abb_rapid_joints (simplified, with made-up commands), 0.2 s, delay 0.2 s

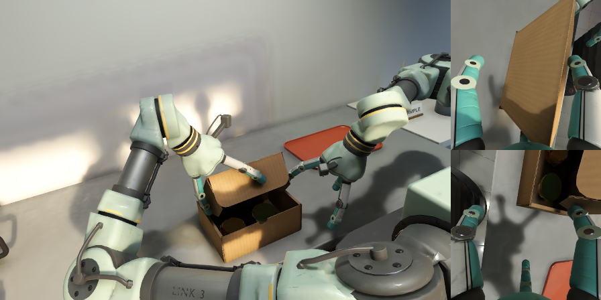R joints 96 22 -87 135 -137 97 -78, 385 18 81, 32 32 -89, 93 -30 23, 142, tips 0 -82 146, 71 41 146, -71 41 146. L joints 69 50 -41 108 -118 118 -121, 475 199 140, 8 -54 -84, -76 -58 30, 142, tips 0 81 147, 71 -41 147, -71 -40 147. Torso joints 265. Base. Camera -84 423 554, 81 -32 -48, -42 -90 -10
T_ROB_R: MoveAbsJ [96.1,22.0,-86.6,135.2,-136.7,96.6,-78.4], v10, fine, tool0;
T_ROB_R: g_MoveTo 142.1;
T_ROB_R: Set_thumb [0.0,-82.2,146.1];
T_ROB_R: Set_index [70.6,41.0,146.1];
T_ROB_R: Set_middle [-71.5,41.0,146.5];
T_ROB_L: MoveAbsJ [69.2,49.6,-40.6,107.5,-117.9,117.9,-121.1], v10, fine, tool0;
T_ROB_L: g_MoveTo 142.1;
T_ROB_L: Set_thumb [0.0,81.3,147.2];
T_ROB_L: Set_index [71.1,-41.1,146.5];
T_ROB_L: Set_middle [-71.1,-40.5,147.1];
Set_torso [265.3];
Set_base [0.0,0.0,0.0];

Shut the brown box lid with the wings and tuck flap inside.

T_ROB_R: MoveAbsJ [97.8,26.4,-84.0,128.8,-127.1,93.3,-92.3], v150, fine, tool0;
T_ROB_R: Set_thumb [0.0,-82.3,146.1];
T_ROB_R: Set_index [72.7,40.9,146.2];
T_ROB_R: Set_middle [-71.4,40.9,146.5];
T_ROB_L: MoveAbsJ [69.3,49.5,-40.6,107.6,-118.0,117.9,-120.9], v10, fine, tool0;
T_ROB_L: Set_thumb [0.0,79.5,147.9];
T_ROB_L: Set_middle [-69.7,-40.0,147.9];
Set_torso [263.9];
Set_base [0.0,0.1,0.0];
